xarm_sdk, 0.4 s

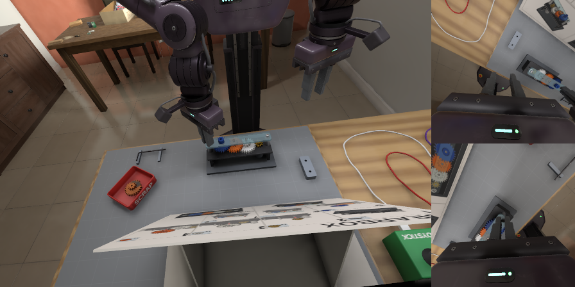R 455 -118 113, 0 0 -100, -71 -71 0, 7. L 408 145 207, 0 -1 -100, 49 -87 1, 30. Base. Camera 831 -26 523, -66 -13 -74, -4 99 -14
right.set_servo_cartesian([454.6, -118.3, 113.2, 180.0, -0.2, -44.8])
right.set_gripper_position(54)
left.set_servo_cartesian([408.5, 145.3, 206.6, 179.6, 0.1, 29.0])
left.set_gripper_position(231)
base.move(0.0, 0.0, 0.0)

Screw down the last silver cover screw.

right.set_servo_cartesian([454.9, -118.2, 112.6, 179.7, -0.2, -95.3])
right.set_gripper_position(1)
left.set_servo_cartesian([408.6, 145.2, 206.6, 179.7, 0.1, 29.0])
base.move(-0.2, 0.2, 0.0)
